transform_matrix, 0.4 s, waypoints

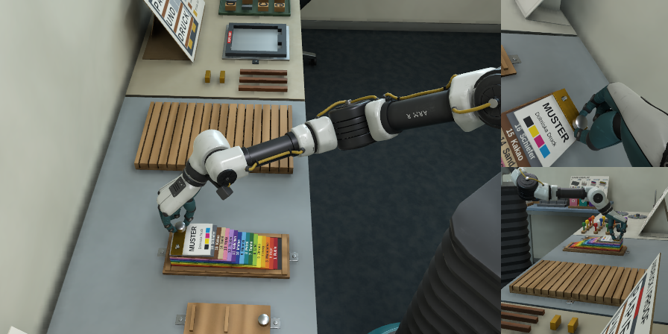R 456 -601 884, 0 0 -100, 98 -17 0, 9, tips 13 30 125, 17 64 126, 7 45 70, -10 42 62, -21 41 56. Base. Camera 747 58 1853, -41 -54 -74, -79 61 0
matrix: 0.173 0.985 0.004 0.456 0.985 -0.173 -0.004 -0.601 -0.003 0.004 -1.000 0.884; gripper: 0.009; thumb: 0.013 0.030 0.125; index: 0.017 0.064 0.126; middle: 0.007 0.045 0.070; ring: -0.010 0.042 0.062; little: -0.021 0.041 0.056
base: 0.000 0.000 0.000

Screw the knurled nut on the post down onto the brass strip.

matrix: 0.161 0.987 0.002 0.456 0.987 -0.161 0.001 -0.601 0.001 0.002 -1.000 0.884; gripper: 0.015; thumb: 0.017 0.026 0.125; index: 0.014 0.068 0.126; middle: 0.007 0.045 0.069; ring: -0.010 0.041 0.060; little: -0.022 0.041 0.055
